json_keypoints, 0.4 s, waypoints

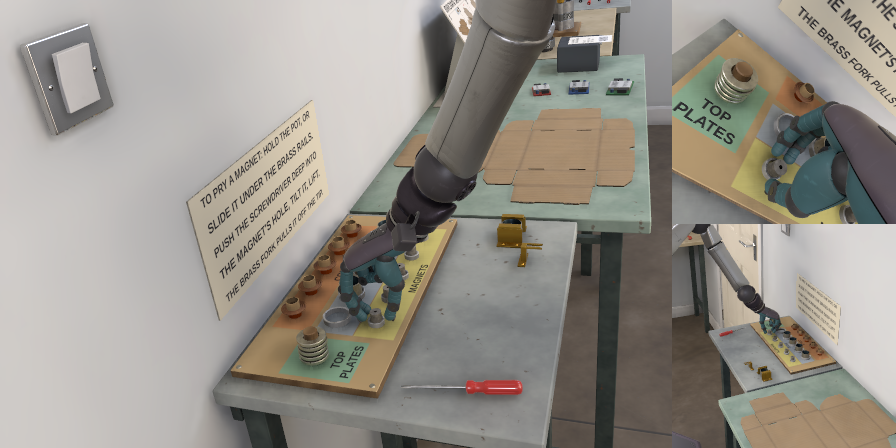R 613 82 22, -1 0 -100, 100 9 -1, 23, tips 15 28 124, 24 66 125, 6 66 125, -10 42 61, -22 40 56. Base. Camera 242 772 554, 46 -77 -44, -88 -44 -15
{"arm": {"points": [614.1, 82.7, 142.2, 591.6, 80.3, 22.4, 634.5, 84.2, 22.0], "thumb": [15.0, 27.7, 124.5], "index": [23.8, 65.8, 125.3], "middle": [5.9, 65.7, 124.9], "ring": [-10.2, 42.2, 61.2], "little": [-21.8, 39.9, 56.0]}, "base": [0.0, 0.0, 0.000]}

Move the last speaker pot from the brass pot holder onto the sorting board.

{"arm": {"points": [603.6, 54.5, 179.2, 571.0, 51.2, 59.5, 633.6, 56.8, 58.8], "thumb": [15.1, 17.7, 124.5], "index": [23.8, 75.9, 125.3], "middle": [6.0, 76.8, 124.9], "ring": [-10.2, 41.8, 64.4], "little": [-21.7, 39.8, 58.6]}, "base": [0.2, 0.0, 0.000]}
